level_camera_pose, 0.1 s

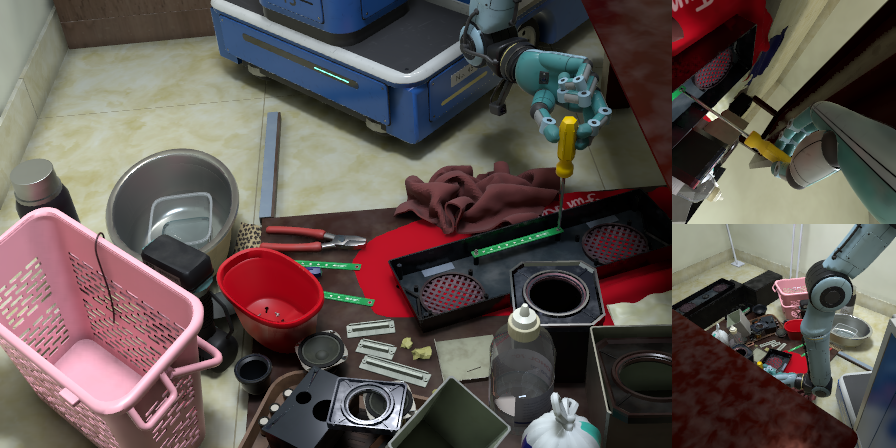R 255 779 1070, -17 -1 -99, 98 4 -17, 17, tips 18 38 148, 27 73 149, 7 73 149, -12 52 66, -26 49 61. Camera 1002, -6 65 76, 100 10 0
R564695517483499401598504483017t500500500i500500500m500500500r500500500l500500500

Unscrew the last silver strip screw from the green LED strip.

R564695518466499406594504466002t506532488i498483494m500488495l501499501
